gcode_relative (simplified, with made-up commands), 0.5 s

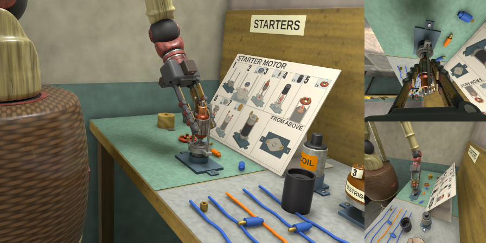R 485 -19 108, 14 -60 -79, 97 25 -1, 37. Camera 61 -741 347, 44 86 -27, 90 -44 6

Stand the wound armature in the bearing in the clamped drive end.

G91 G1 X-0.8 Y-2.3 Z-17.5 A0.0 B0.0 C0.0 S27.1
